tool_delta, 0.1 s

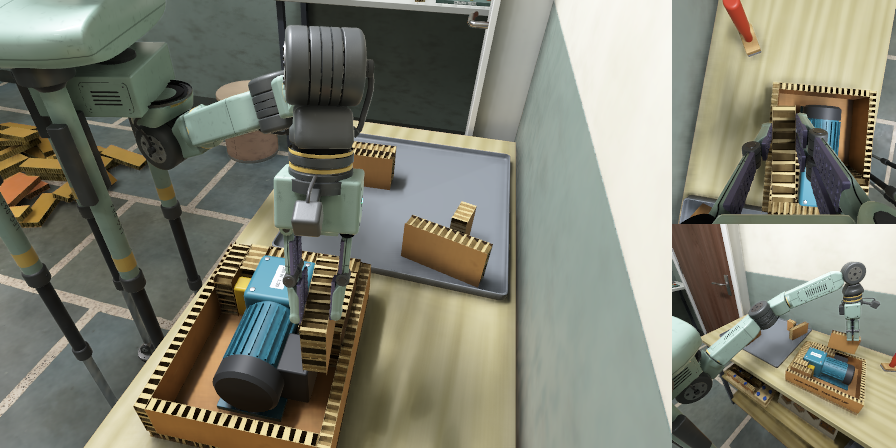R -22 380 332, -4 96 -29, -99 0 13, 28. Base. Camera 1490, 0 63 78, 100 0 0

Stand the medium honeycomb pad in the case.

R533500514497503508494 B500500500
